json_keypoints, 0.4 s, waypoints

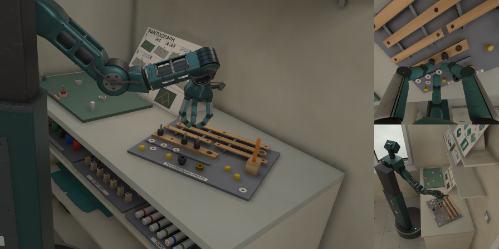R 174 -508 886, 1 1 -100, -100 -1 -1, 20, tips 0 -18 152, 16 9 152, -16 9 152. Base. Camera -903 -375 1393, 90 -9 -43, -5 -99 12
{"arm": {"points": [172.7, -508.8, 1006.0, 194.0, -507.5, 886.3, 154.1, -507.8, 885.8], "thumb": [0.0, -18.2, 152.2], "index": [15.9, 9.2, 152.4], "middle": [-15.8, 9.1, 152.1]}, "base": [0.0, 0.0, 0.000]}

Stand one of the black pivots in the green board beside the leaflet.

{"arm": {"points": [159.0, -524.4, 989.8, 178.5, -524.8, 869.8, 138.8, -523.6, 869.9], "thumb": [0.0, -17.4, 152.0], "index": [15.2, 9.2, 152.5], "middle": [-15.7, 9.2, 152.2]}, "base": [-0.2, 0.0, 0.000]}
